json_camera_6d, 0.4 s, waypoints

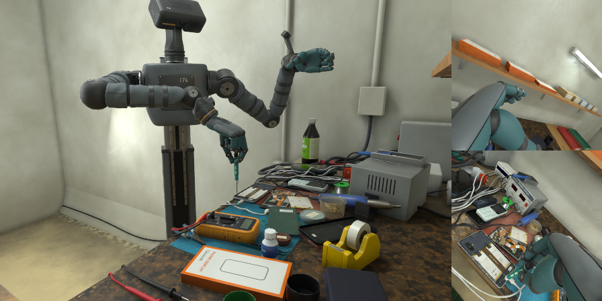R 28 25 870, 12 97 22, 95 -5 -31, 1, tips 15 38 124, 24 56 126, 6 53 125, -10 43 57, -21 41 52. L 249 -271 885, -39 43 -81, -86 13 49, 96, tips 15 12 123, 21 -106 124, 4 -106 125, -13 -107 122, -28 -104 102. Camera 342, -1 -98 -22
{"right": {"position": [0.028, 0.025, 0.870], "rotation": [0.294, -0.248, 0.923, 0.948, -0.049, -0.315], "gripper": 0.001, "thumb": [0.015, 0.038, 0.124], "index": [0.024, 0.056, 0.126], "middle": [0.006, 0.053, 0.125], "ring": [-0.010, 0.043, 0.057], "little": [-0.021, 0.041, 0.052]}, "left": {"position": [0.249, -0.271, 0.885], "rotation": [-0.320, -0.890, -0.323, -0.864, 0.135, 0.485], "gripper": 0.096, "thumb": [0.015, 0.012, 0.123], "index": [0.021, -0.106, 0.124], "middle": [0.004, -0.106, 0.125], "ring": [-0.013, -0.107, 0.122], "little": [-0.028, -0.104, 0.102]}}

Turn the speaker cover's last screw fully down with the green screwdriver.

{"right": {"position": [0.030, 0.026, 0.866], "rotation": [-0.218, -0.252, 0.943, 0.970, -0.160, 0.181], "gripper": 0.000, "thumb": [0.016, 0.045, 0.122], "index": [0.022, 0.049, 0.124], "middle": [0.006, 0.051, 0.124], "ring": [-0.010, 0.043, 0.056], "little": [-0.021, 0.042, 0.052]}, "left": {"position": [0.249, -0.271, 0.885], "rotation": [-0.321, -0.890, -0.324, -0.864, 0.135, 0.486], "gripper": 0.096, "thumb": [0.015, 0.012, 0.123], "index": [0.021, -0.106, 0.124], "middle": [0.004, -0.106, 0.125], "ring": [-0.013, -0.107, 0.122], "little": [-0.028, -0.104, 0.102]}}
